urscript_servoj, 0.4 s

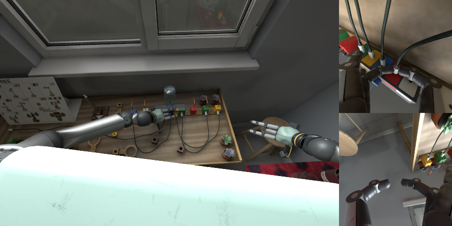R joints 68 100 -113 119 -7 -13 2, 428 -463 937, 63 12 -77, -3 99 13, 21, tips 0 -20 129, 23 102 129, 0 19 130, -23 103 129. L joints 22 41 -64 101 -15 -37 17, 504 85 805, 52 -37 -77, -15 85 -51, 7, tips 0 15 129, 23 -78 146, 0 -10 131, -23 -78 146. Torso joints 848. Base. Camera 115 6 1557, 48 6 -87, 12 -99 0
servoj([1.1899, 1.7402, -1.9711, 2.0751, -0.1244, -0.2338, 0.0332]) # right
rq_move(212) # right
set_thumb([0.000, -0.020, 0.129]) # right
set_index([0.023, 0.102, 0.129]) # right
set_middle([0.000, 0.019, 0.130]) # right
set_ring([-0.023, 0.103, 0.129]) # right
servoj([0.3817, 0.7237, -1.1243, 1.7653, -0.2563, -0.6386, 0.3034]) # left
rq_move(242) # left
set_thumb([0.000, 0.015, 0.129]) # left
set_index([0.023, -0.078, 0.146]) # left
set_middle([0.000, -0.010, 0.131]) # left
set_ring([-0.023, -0.078, 0.146]) # left
set_torso([0.848])
set_base([0.000, 0.000, 0.0000])

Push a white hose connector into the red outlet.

servoj([1.1903, 1.7390, -1.9708, 2.0744, -0.1253, -0.2342, 0.0340]) # right
servoj([0.3951, 0.7144, -1.1153, 1.7450, -0.2657, -0.6318, 0.3077]) # left
rq_move(255) # left
set_thumb([0.000, -0.004, 0.115]) # left
set_index([0.023, -0.077, 0.146]) # left
set_middle([0.000, 0.020, 0.106]) # left
set_ring([-0.023, -0.077, 0.145]) # left
